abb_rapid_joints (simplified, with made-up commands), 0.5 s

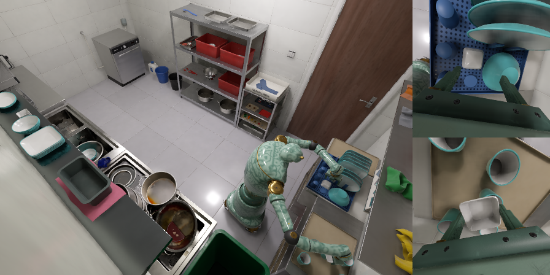R joints 105 71 -90 77 128 -103 27, 537 -505 952, 14 12 -98, -19 98 9, 75. L joints 91 23 -74 88 105 -124 -13, 597 121 939, 28 12 -95, 86 -47 19, 88. Torso joints 253. Base. Camera -202 -1011 2499, -19 62 -76, 95 30 1
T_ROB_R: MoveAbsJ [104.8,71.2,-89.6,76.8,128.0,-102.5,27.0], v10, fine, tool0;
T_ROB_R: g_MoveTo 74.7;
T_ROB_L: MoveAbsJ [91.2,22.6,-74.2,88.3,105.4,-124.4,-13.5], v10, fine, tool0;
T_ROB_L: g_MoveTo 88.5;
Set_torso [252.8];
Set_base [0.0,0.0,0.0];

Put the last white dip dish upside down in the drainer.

T_ROB_R: MoveAbsJ [102.1,71.8,-83.5,92.2,132.3,-89.3,29.2], v300, fine, tool0;
T_ROB_R: g_MoveTo 64.8;
T_ROB_L: MoveAbsJ [81.3,30.6,-56.9,96.6,102.1,-104.4,-31.5], v150, fine, tool0;
Set_base [0.0,-0.1,0.0];
